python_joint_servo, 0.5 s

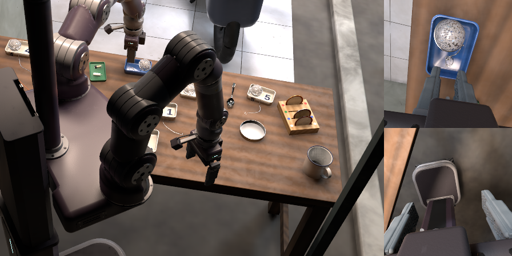R joints -9 3 43 117 0 17 9, 318 -146 1035, 0 0 -100, 0 -100 0, 94. L joints 40 68 18 61 0 32 -74, 434 508 867, 1 1 -100, -56 -83 -2, 24. Torso joints 839. Base. Camera -331 -893 2302, 41 52 -75, 86 -50 12
right.servo_j([-0.160, 0.053, 0.749, 2.040, -0.003, 0.301, 0.163])
right.gripper.move(0.094)
left.servo_j([0.706, 1.187, 0.313, 1.059, -0.006, 0.562, -1.290])
left.gripper.move(0.024)
torso.move(0.839)
base.move(0.000, 0.000, 0.000)

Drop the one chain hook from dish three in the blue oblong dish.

left.servo_j([0.707, 0.851, 0.405, 1.357, -0.006, 0.513, -1.291])
